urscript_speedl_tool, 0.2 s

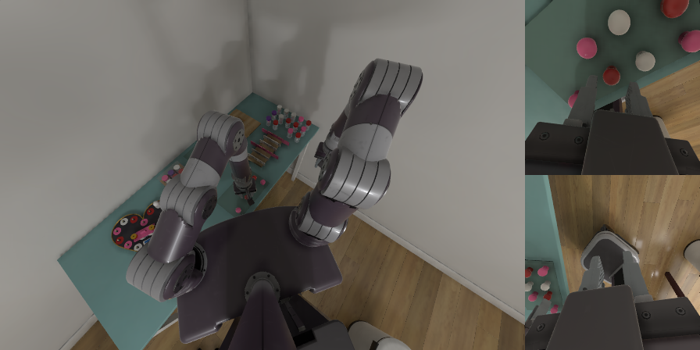R 262 678 390, 0 100 0, 92 0 -39, 28. L -79 813 305, 0 100 0, 98 0 17, 40. Base. Head -17 63. Camera 881, 0 89 45, 100 0 0

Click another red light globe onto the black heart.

speedl(in_tool([0.000, 0.000, 0.000, 0.00, 0.00, 0.00]), a=5) # right
rq_move(178) # right
speedl(in_tool([0.002, 0.004, 0.073, 0.00, 0.00, 0.00]), a=5) # left
rq_move(146) # left
set_base([0.000, 0.000, 0.00])
set_head([0.00, 0.00])
